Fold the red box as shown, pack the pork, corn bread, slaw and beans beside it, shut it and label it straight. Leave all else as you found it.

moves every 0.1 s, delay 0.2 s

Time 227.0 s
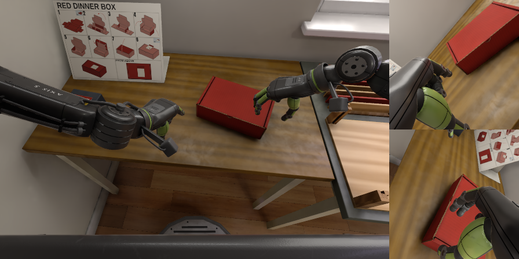C557 R555611335500600500408500539060t515509624i524584625m506584625r490540566l479539559e625559269 L482614323508598515452517414070t515512623i515397625m506456574r490460566l478461559e395541298 E500557

Le489531492
Le491533491
Le492534490
Le495532490
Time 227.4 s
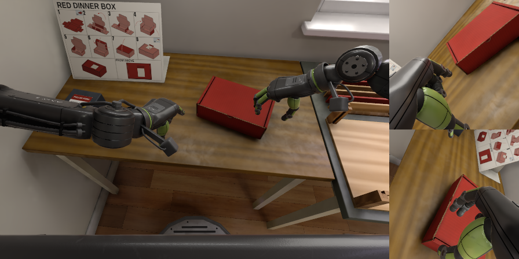C557 R555611335500600500408500539060t515509624i524584625m506584625r490540566l479539559e625559269 L482614323508599515452517414070t515512623i515397625m506456574r490460566l478461559e391555294 E500557

Le497531490
Le498531489
L500499499e500532489
Le502531489
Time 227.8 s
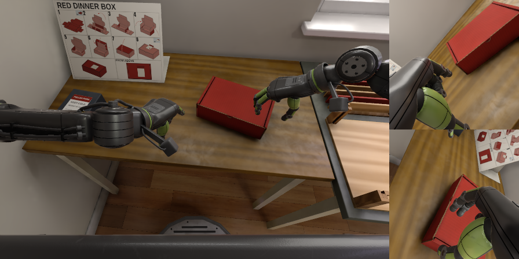C557 R555611335500600500408500539060t515509624i524584625m506584625r490540566l479539559e625559269 L482614323508599515452517414070t515512623i515397625m506456574r490460566l478461559e389570290 E500557

Le504532488
Le505532487
L499499499e507532486
Le510532485
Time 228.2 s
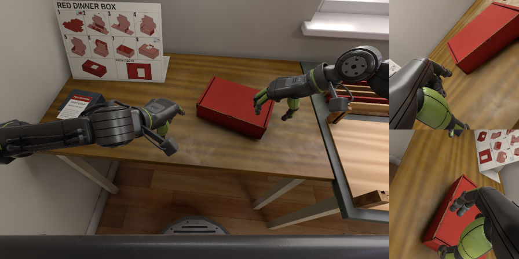C557 R555611335500600500408500539060t515509624i524584625m506584625r490540566l479539559e625559269 L482614323508599515452517414070t515512623i515397625m506456574r490460566l478461559e391583284 E500557

Le512532485
L500499499e515532485
Le517532484
Le520532482
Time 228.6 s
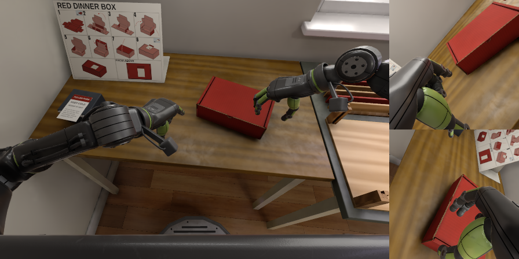C557 R555611335500600500408500539060t515509624i524584625m506584625r490540566l479539559e625559269 L482614323508599515452517414070t515512623i515397625m506456574r490460566l478461559e396597278 E500557

Le523531482
L498499499501500499500t500494501i500503501e524529480
L481500501505498498500t500483502i500512501e498516469
L460501502510496496500t500484501i500512501e466497455
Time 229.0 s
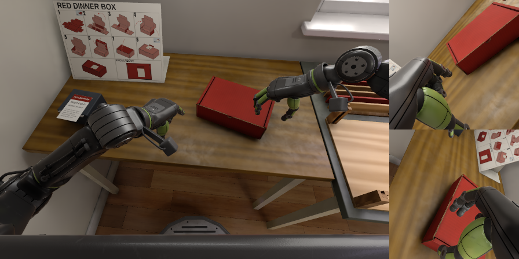C557 R555611335500600500408500539060t515509624i524584625m506584625r490540566l479539559e625559269 L482614323509598515452518414069t515511623i515398625m506456574r490460566l478461559e406610270 E500557

L448501502513496495500t500488500i500510499
L446501501513496495500t500490499i500509499
L447501502513496495500t500487500i500510500
L449501502513496495500t500486500i500513500
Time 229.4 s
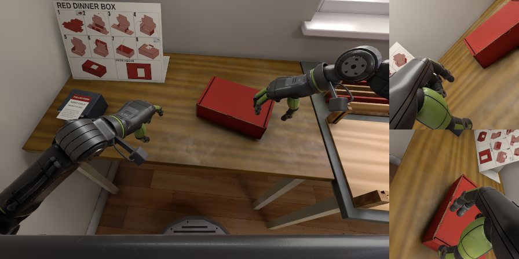C557 R555611335500600500408500539060t515509624i524584625m506584625r490540566l479539559e625559269 L462615325513594532459535416044t515493624i515412625m506456574r490460566l478461559e388605247 E500557

L449501502513496495500t500497500i500506500
L450501502513496495500t500487498i501514498m500500498r500499498l501500499
L449502503513496495500t500499500i500505500m499500500r500499500l501500500
L448502503513495495500t500498500m500500501
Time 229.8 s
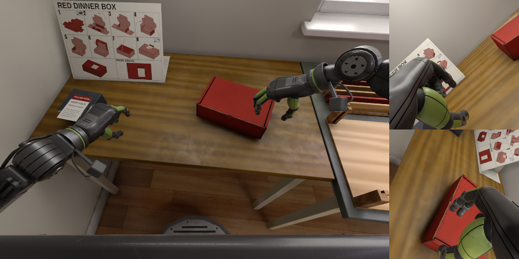C557 R555611335500600500408500539060t515509624i524584625m506584625r490540566l479539559e625559270 L440615327518585550466553422027t515482624i515425625m506456574r490460566l478461559e376589225 E500557

L448502502513495495500t500495499i500506499m500500501r500501500
L449502502513495496500t502478495i503522494m500500497r500500497l500499498
L449502502513496496500t500500501i500499500m500500501r500501500l500500501
L449502502513496495500m500500501r500500501l500500501
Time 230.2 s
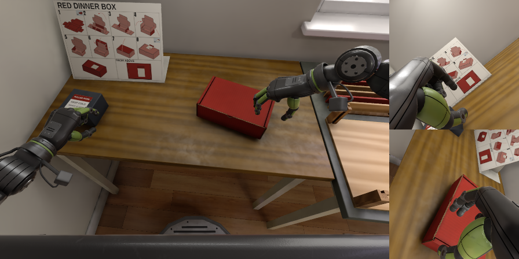C557 R555611335500600500408500539060t515509624i524584625m506584625r490540566l479539559e625559270 L418616329520572567476569432011t516472623i516436624m506457573r490460565l479461559e378587211 E500557

L449502503513496495500i498486503
L450502504513496495500
L454509504512496495500t500502500e509518507
L460519504510496496500
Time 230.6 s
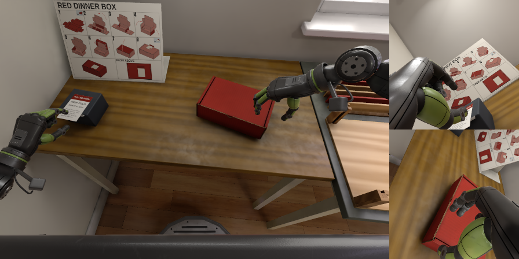C557 R555611335500600500408500539060t515509624i524584625m506584625r490540566l479539559e625559270 L393616331520554582486584448021t515478625i515428625m506457574r490460566l479461560e381589209 E500557

L476532504507497498500
L492542504
L500532503
L501512501
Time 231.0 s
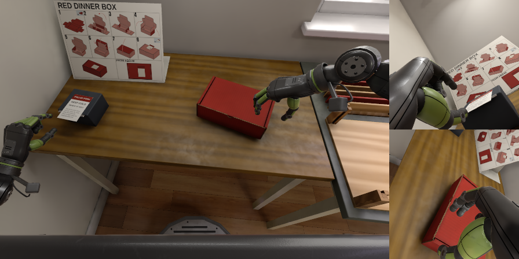C557 R555611335500600500408500539060t515509624i524584625m506584625r490540566l479539559e625559270 L384629333519547586490589455022t515479625i515428625m506457574r490460566l479461560e386599215 E500557

hold
hold
hold
hold
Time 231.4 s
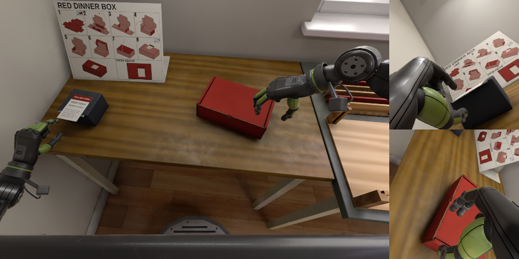C557 R555611335500600500408500539060t515509624i524584625m506584625r490540566l479539559e625559270 L384633334519547586490588454022t515479625i515428625m506457574r490460566l479461560e386601217 E500557

L503500510t500494500i500504500
L505502520
L505502522500499500500t500494500
L505501520t500494500i500504500
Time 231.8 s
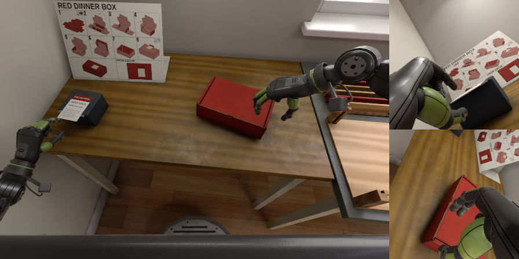C557 R555611335500600500408500539060t515509624i524584625m506584625r490540566l479539559e625559270 L385633338519547586490588454016t515475625i515430625m506457574r490460566l479461560e387603221 E500557

L504500515t500495500i500504500
L503499511t500495500
L502499505t500495500i500504500
Lt500495500i500504500
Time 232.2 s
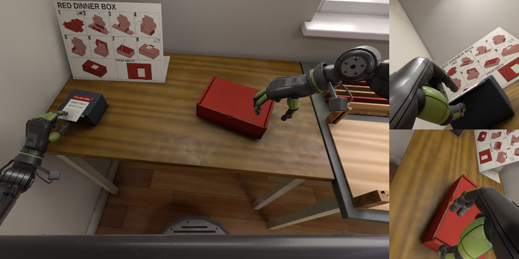C557 R555611335500600500408500539060t515509624i524584625m506584625r490540566l479539559e625559269 L386634345518547586490588454008t515469625i516435625m506457574r490460566l479461560e388605226 E500557

Lt500495500i500504500
Lt499495499i500504500
Lt499495499i500504500
Lt499495500i500504500
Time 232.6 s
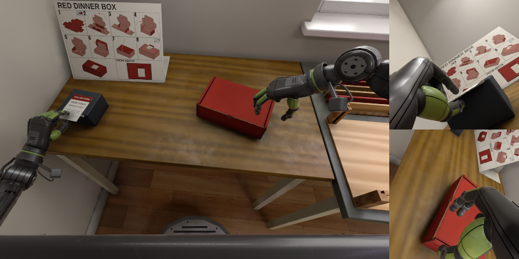C557 R555611335500600500408500539060t515509624i524584625m506584625r490540566l479539559e625559270 L387634346518547586490588454000t515463625i516439625m506457574r490460566l479461560e388605227 E500557

Lt500497500i500505500
Lt500497500i500505500
Li500501500
Lt501493498i501506498m500500499r500500499l500500499
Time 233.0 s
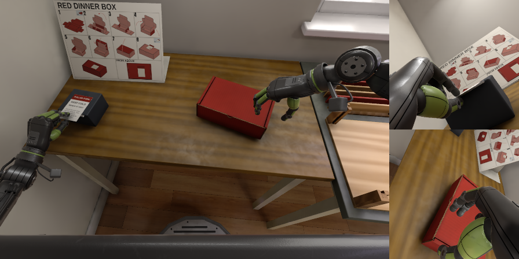C557 R555611335500600500408500539060t515509624i524584625m506584625r490540566l479539559e625559270 L387634346518547586490588454000t515459625i516443626m506457574r490460566l479461560e388605227 E500557

Lt502488495i502511495m500500497r500500497l501500497
Lt502486494i503514494
Lt502488495m500500497r500500497
Li502515495m500500497r500500497l501500497
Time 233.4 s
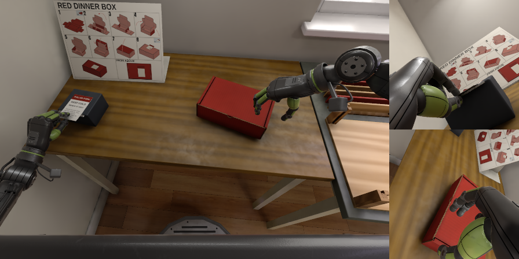C557 R555611335500600500408500539060t515509624i524584625m506584625r490540566l479539559e625559270 L387634346518547587490588454000t515456623i516443625m506456572r490460564l479461558e388605227 E500557

Lt501489496m500500497
Lm500500497r500500497e506507499
Lm500500497r500500497l500500498e513513498
Lm500500497l500500498e517516499
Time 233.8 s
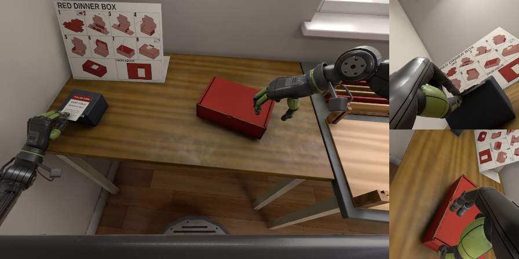C557 R555611335500600500408500539060t515509624i524584625m506584625r490540566l479539559e625559270 L387633346518547587490589454000t515456623i516444626m506456569r490460561l480461555e389606227 E500557

Lm500500497r500499497l500500498e518515500
Le519515501
Lm500500497l500499499e519515503
Le520515504
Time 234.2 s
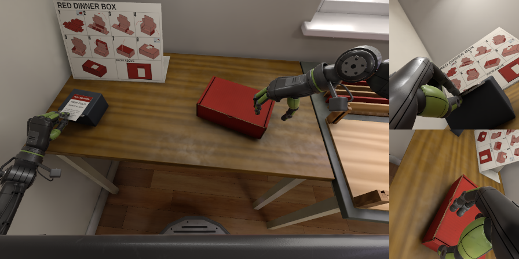C557 R555611335500600500408500539060t515509624i524584625m506584625r490540566l479539559e625559270 L387633346518547587490589454000t515456623i516444626m507456565r490460558l479461553e396613227 E500557

Lm500499498r499499499l500499499e521514506
Le522514507
Le522514509
Lr500498499l500499499e523513511
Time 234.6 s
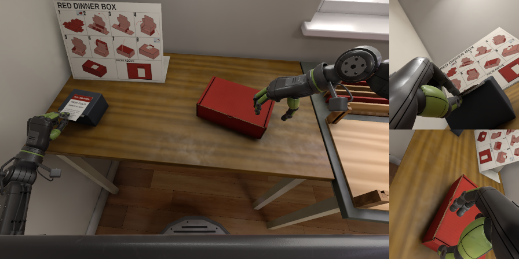C557 R555611335500600500408500539060t515509624i524584625m506584625r490540566l479539559e625559270 L386634346518547587490589454000t515456623i516444626m507455563r490459557l479460552e405619229 E500557

Rt500512500i500489500m500490500 L500498498e519509509
Rt500513500i500488500m500488500 L500495497e508504502
Rt500512500i500488500m500488500 L500490495e500500495
Rt500510500i500488500m500488500 L499486491
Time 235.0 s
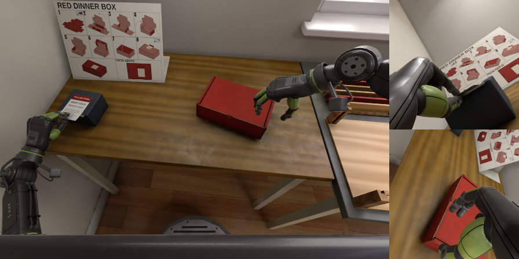C557 R555611335500600500408500539044t515517624i524576626m506576625r490540566l479539559e625559269 L386633345518547587490588454000t515456623i516444626m507455563r490457556l478459551e412622232 E500557

Rt500508500i500495500m500495500 L497477486
Rt500502500i500494500m500495500 L496466482
Rt500502500i500498500 L502461482500501500500
Rt500501499i500497499 L518467488
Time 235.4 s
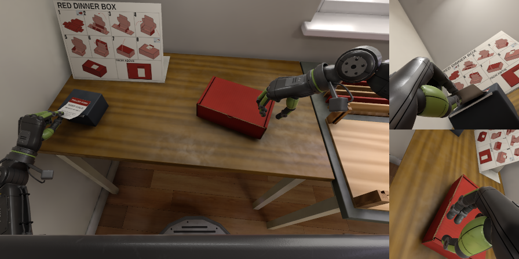C557 R555611335500600500408500539025t515527624i524567626m506567625r490540566l479539559e625559269 L386623340518547586490588454000t515455623i516445625m507455563r490457556l478459551e409620225 E500557

Rt501514497i499492498m500493498r500500498l500500498 L532477495500501500500e504499484
Rt500502500i500498500m500499500r499500500l500501500 L543488502501502500500e510503491
Rt501510498i499495499m500495498r500500498l500500499 L547495506501502500500e511504496
Rt499495502i500504501m500503501r500500501l500500501 L548497508500502500500e509504499
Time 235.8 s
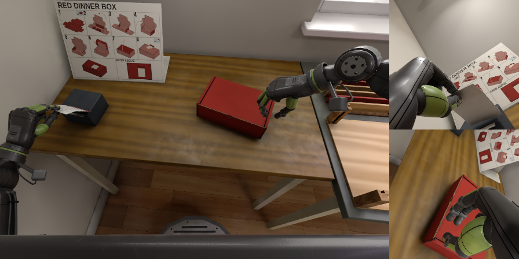C557 R555611335500600500408500539012t516534623i523560624m506562624r490540565l479539558e625559270 L398613338520547586489588454000t515455623i516445625m507455563r490457556l478459551e409619217 E500557

L548497507500502499500
L548497507500502500500t502490497i503514494l500499500
L548498507500502500500
L548497507501502500500
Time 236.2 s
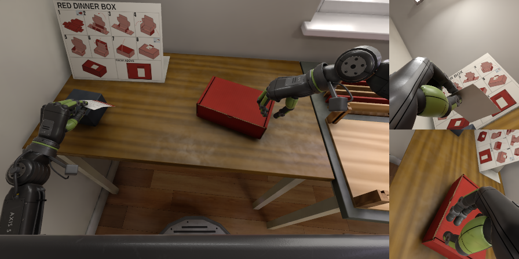C557 R555611335500600500408500539019t515530624i523564625m506564625r490540566l478539559e625559270 L419612342522547585488588454000t515455623i516445625m507455563r490457556l478459551e411620217 E500557

Rt500499500 L548497507501502500500
L548497508500502500500
L548497508500502500500
L548497507500503500500e476491530
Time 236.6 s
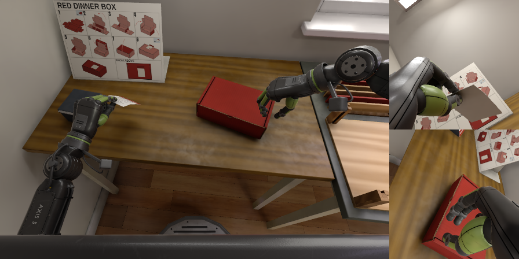C557 R555611335500600500408500539020t515529624i523564625m506565625r490540566l478539559e625559270 L441612345524547585487588455000t516455624i518445625m507455563r490457556l478458551e408619222 E500557

L547497506
L547497506500502500500
L548498506500502500500
L549497506500502500500
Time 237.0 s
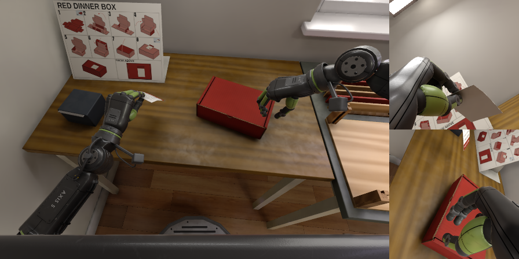C557 R555611335500600500408500539020t515529624i523564625m506565625r490540566l478539559e625559269 L465611349527547584486588456000t516455624i518445625m507455563r490457556l478458551e403618235 E500557

L548497506500503500500e521508530
L548497507e524508529
L547497507500502500500
L547496507500502500500
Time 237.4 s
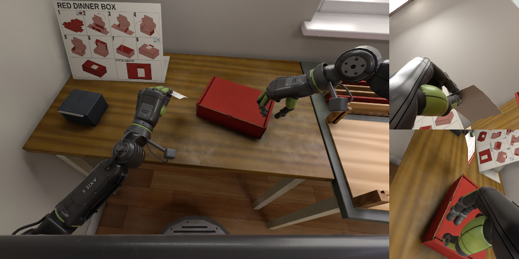C557 R555611335500600500408500539020t515529624i523564625m506565625r490540566l478539559e625559269 L483610352529547584484588456000t516455624i518445625m507455563r490457556l478458551e413622248 E500557

R501499504 L547497506500502500500
R506500515500501500500 L548497506500502499500e533502523
R509500525 L547497507500503499500e532499525
R510500528500501500500 L546497508e535499521
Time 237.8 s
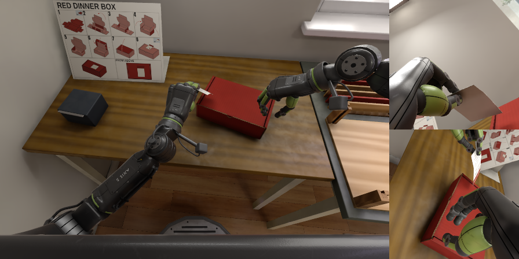C557 R556612338500600500408500539020t515529624i523564625m506565625r490540566l478539559e624559271 L505609356531547583484588456000t516455624i518445625m507455563r490457556l478458551e428624258 E500557

R510501527500501500500 L547497507500502500500e539498516
R510500527501502500500 L547497506500502500500e541496514
R508500527 L542505507500502500500e533493515
R505501528500501499500 L531520509e518489522
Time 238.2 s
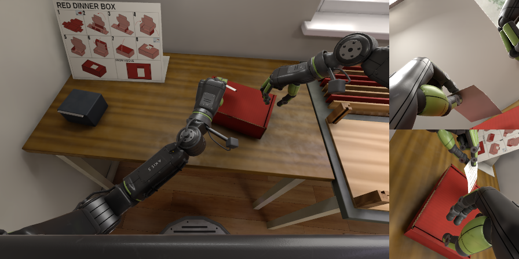C557 R561612350500600500409500541020t515529624i523564625m506565625r490540566l478539559e620561277 L526609359534547582482588457000t516455624i518445625m507455563r490457556l478458551e444623265 E500557

R498502528500501499500 L516528507500501500500t502491496e504490520
R490503526 L502525498e496497506
R483504522501501500500 L495519490
R478504517 L494518487
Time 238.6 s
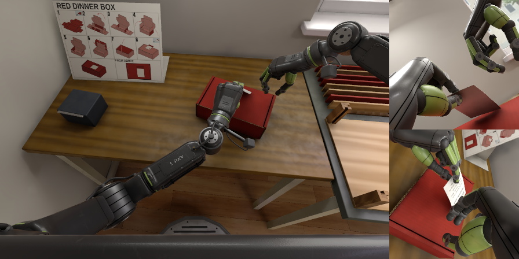C557 R560614364500600499409500542020t515529624i523564625m506565625r490540566l478539559e612562286 L534620361535547581481588457000t516455623i518445625m507455563r490457556l478458551e448620271 E500557

R475504514 L495516490
R474504514 L497514493
R478503512 L497510496
R488501506
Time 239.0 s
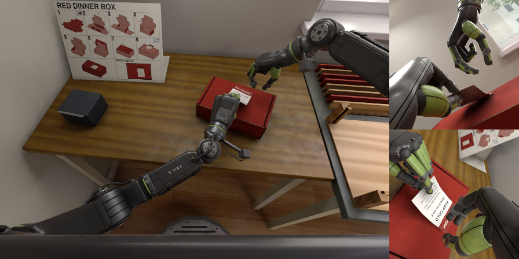C557 R551616370500600500410500543020t515529624i523564625m506565625r490540566l478539559e604564295 L533626358535547581481588457000t516455623i518445625m507455563r490457556l478458551e446622268 E500557

L499500498
hold
hold
hold
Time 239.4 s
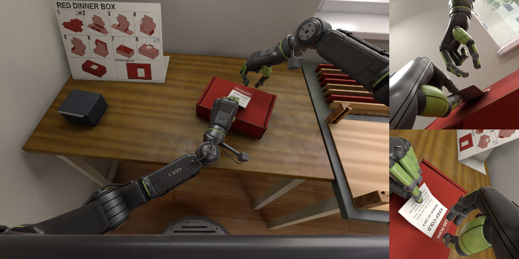C557 R548617372500600500410500543021t515529624i523564625m506565625r490540566l478539559e602565296 L533628357535547581481588457000t516455623i518445625m507455563r490457556l478458551e446622268 E500557

hold
R498499499 L498498500
Lt503490496
hold
L499499499
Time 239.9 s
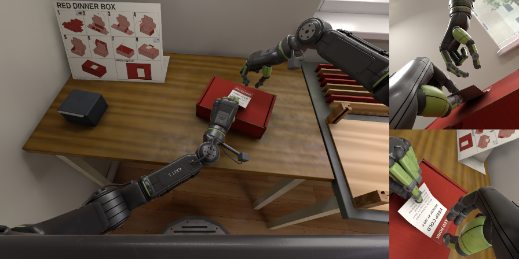C557 R548617372500600500410500543021t515529624i523564625m506565625r490540566l478539559e602565296 L532628357535547581481588457000t516455623i518445625m507455563r490457556l478458551e446622268 E500557

hold
hold
L500499500500497500500
L501499500500494500500
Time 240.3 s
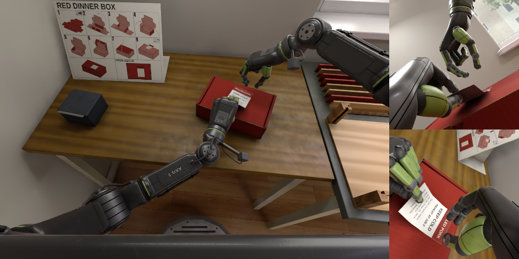C557 R548617372500600500410500543021t515529624i523564625m506565625r490540566l478539559e602565296 L532628357535547581481588457000t516455623i518445625m507455563r490457556l478458551e446622268 E500557

L501499500500492500500
L501499500500493500500e512499501
L500498499500495500500
hold
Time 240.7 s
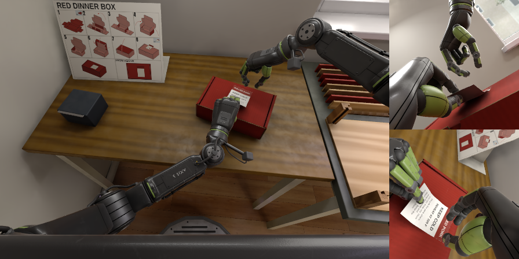C557 R548617372500600500410500543021t515529624i523564625m506565625r490540566l478539559e602565296 L533628358528547584485588455000t516455623i518445625m507455563r490457556l478458551e451622267 E500557

L499499499
hold
Lt503492497i501511495
Lt501497499i500504498e498498505
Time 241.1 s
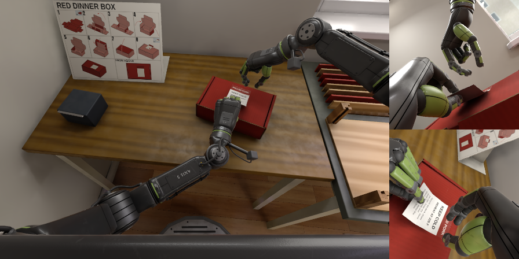C557 R548617372500600500410500543021t515529624i523564625m506565625r490540566l478539559e602565296 L533627358525547585487588455000t516455623i518445625m507455563r490457556l478458551e451622267 E500557

L499500499t500501500i500499500
L499500499t500503500i500497500
Lt500505500i500496500
Lt500511500i499493500m500501505r500501502l500501501
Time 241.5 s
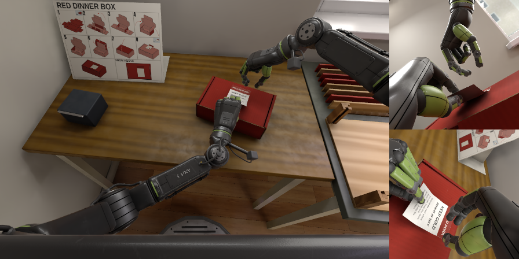C557 R548617372500600500410500543021t515529624i523564625m506565625r490540566l478539559e602565296 L533628358525547585486588455000t516456623i518444625m507455563r490457556l478458551e451622268 E500557

Lt499512501i498496501m500502507r500502506l501502505
Lt499512501i498498500m500502508r500501505l501503505
Lt499509501m500500505r500501503l501502506
Lm500499504r500502504l500500503
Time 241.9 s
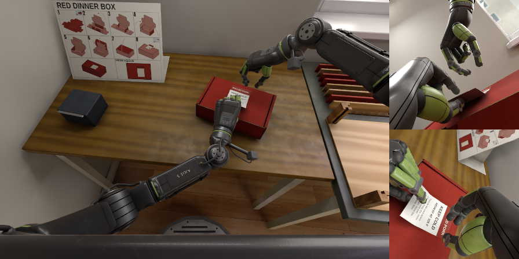C557 R548617372500600500410500543021t515529624i523564625m506565625r490540566l478539559e602565296 L533628358525547585486588455005t516467624i516438626m507457568r490459559l478460553e451622268 E500557

Lm500500502l500500503
Lt499502500m500500502
Lr500500502
R494503498t500504499i500499500m500499500 L498499499500501500500t499501501m499499501l501500501
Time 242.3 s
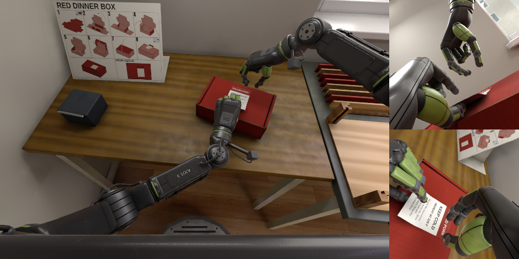C557 R548617372500600500410500543021t515529624i523564625m506565625r490540566l478539559e602565296 L533628358525547585487588455008t515471624i516438625m507457573r490461564l478461558e451622268 E500557

R483511497500501500500t502516496i499493498m500493498r500500499l501500499 L497499499t499500501
R478517497t500505499i500498499m500498499r500500501l501500500 L497499499500501500500r500499501
R481517499t502517494i499491497m500492496r500500498l500500498 Lt499500500
R488515500t499498501i501501501m500500501r500500501l500500501e492504505 L498499500t499500500
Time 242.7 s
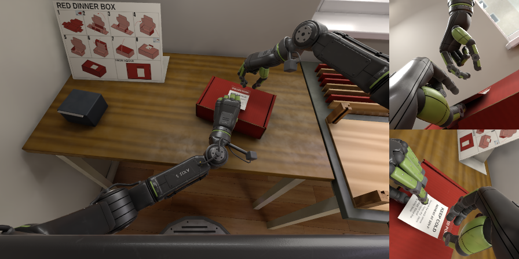C557 R543620372500600500410500543009t516537623i523561624m506561624r490540565l479539559e600567297 L533628358526547584486588455008t515471625i516438625m506456574r490460565l479461559e450622268 E500557

R494514499t501510497i500495499m500494499r500500498l500500499 Lt499499500
R498513498t499489504i501504502m500503503r500500501l500500501
R499512498500501500500r500500501
R499509499t499489503 Lt499499500
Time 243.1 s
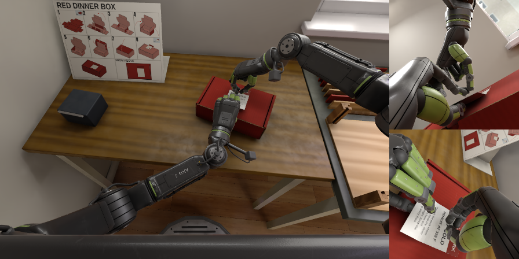C557 R539628372500600500410500544000t516544621i523557624m506557623r490540565l479539559e598569298 L532628358526547584486588455007t515470625i516438625m506456574r490460566l479461559e450622268 E500557

R500506499500500499500m500504501
Rt499495501i501504501 Lt499498500
Rt499494502i501505502m500505502
Ri501506502 Lt499498499
